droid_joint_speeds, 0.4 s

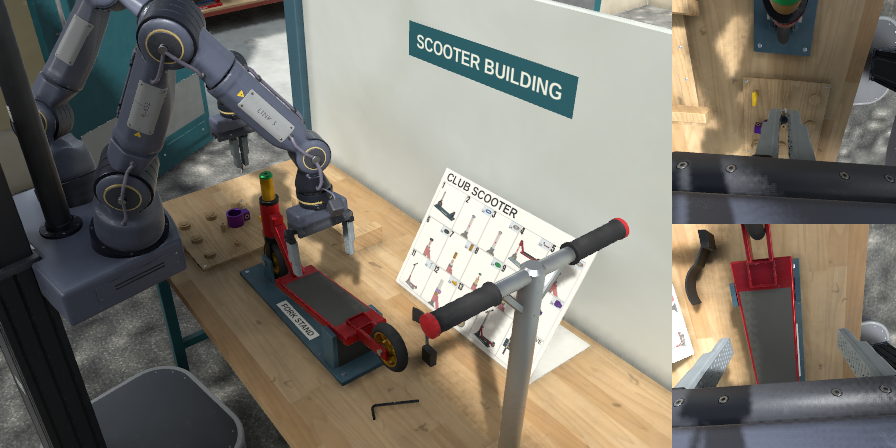R joints 38 14 -8 113 -29 38 -105, 290 -499 961, -2 -12 -99, -99 17 0, 110. L joints -41 48 8 91 -23 58 142, 377 -113 1008, 0 0 -100, -99 17 0, 8. Torso joints 579. Base. Camera -387 -1318 1723, 55 63 -54, 73 -68 -5

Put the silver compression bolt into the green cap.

[0.00, 0.00, 0.00, 0.00, 0.00, 0.00, 0.00, 0.00, -0.31, 0.18, 0.00, -0.66, 0.16, 0.50, 0.59, 1.00, 0.001, 0.000, 0.000, 0.000]
